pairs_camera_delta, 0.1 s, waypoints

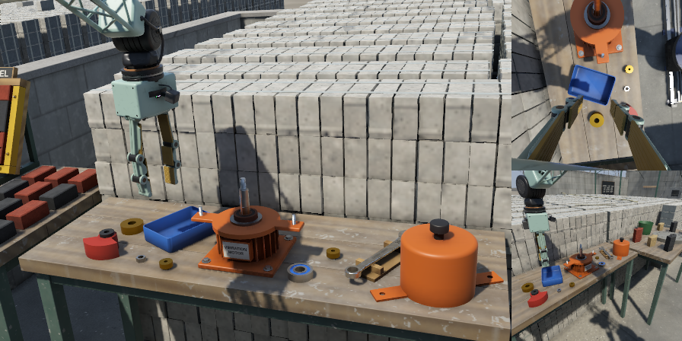R -227 21 1317, 7 93 35, -60 32 -73, 71. Camera 1402, -7 -94 -34

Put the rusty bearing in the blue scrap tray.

position x=+77 y=-39 z=-57 rotation rx=-0.7 ry=-1.9 rz=-0.8 grip=-1
